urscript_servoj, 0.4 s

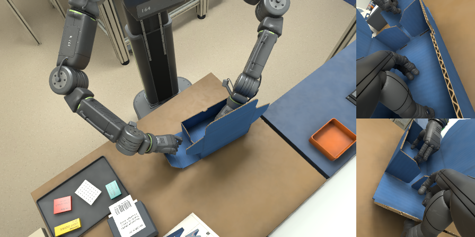R joints 45 43 -53 77 97 -63 -65, 534 -195 51, 2 9 -100, 20 98 9, 29, tips 13 10 91, 13 67 92, 5 37 63, -8 34 55, -18 33 50. L joints 66 27 -95 78 88 -35 -26, 530 23 14, 0 0 -100, -34 94 -1, 57, tips 12 -1 104, 19 -72 105, 5 -70 104, -8 -34 54, -18 -33 49. Torso joints 802. Base. Camera 893 -281 938, -45 17 -88, 45 89 -6
servoj([0.7860, 0.7584, -0.9286, 1.3458, 1.6937, -1.1034, -1.1317]) # right
rq_move(164) # right
set_thumb([0.013, 0.010, 0.091]) # right
set_index([0.013, 0.067, 0.092]) # right
set_middle([0.005, 0.037, 0.063]) # right
set_ring([-0.008, 0.034, 0.055]) # right
set_little([-0.018, 0.033, 0.050]) # right
servoj([1.1550, 0.4796, -1.6571, 1.3655, 1.5293, -0.6161, -0.4454]) # left
rq_move(75) # left
set_thumb([0.012, -0.001, 0.104]) # left
set_index([0.019, -0.072, 0.105]) # left
set_middle([0.005, -0.070, 0.104]) # left
set_ring([-0.008, -0.034, 0.054]) # left
set_little([-0.018, -0.033, 0.049]) # left
set_torso([0.802])
set_base([0.000, 0.000, 0.0000])

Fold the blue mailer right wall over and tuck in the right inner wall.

servoj([0.7898, 0.7533, -0.9289, 1.3358, 1.6946, -1.1067, -1.1344]) # right
rq_move(177) # right
set_thumb([0.013, 0.011, 0.091]) # right
set_index([0.013, 0.058, 0.092]) # right
set_middle([0.005, 0.037, 0.062]) # right
set_ring([-0.009, 0.034, 0.056]) # right
set_little([-0.017, 0.033, 0.051]) # right
servoj([1.1329, 0.4647, -1.6607, 1.3317, 1.5387, -0.6079, -0.4749]) # left
rq_move(87) # left
set_thumb([0.013, -0.007, 0.104]) # left
set_index([0.020, -0.072, 0.105]) # left
set_middle([0.005, -0.073, 0.105]) # left
set_little([-0.018, -0.033, 0.048]) # left
set_torso([0.801])
set_base([0.000, 0.000, 0.0001])
